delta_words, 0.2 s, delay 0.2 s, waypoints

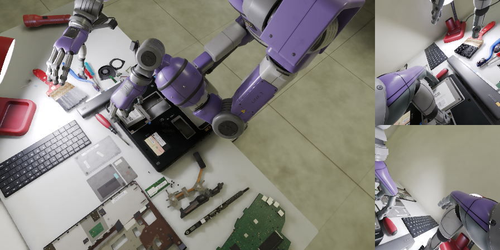R -292 658 485, -17 79 -59, -21 -61 -76, 96, tips 15 -12 123, 21 106 124, 4 106 125, -13 107 122. L -133 747 434, 5 100 2, 75 -5 65, 79, tips 16 0 124, 24 -93 126, 7 -93 126, -10 -40 66. Base. Camera 788, 7 89 45, 100 -8 0

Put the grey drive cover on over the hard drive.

R near 1 tipaway 0t500500500i500500500 L right 3 down 1 away 2 tipaway 0 close 1t500500500i500501500m500500500r500500500 B500500500
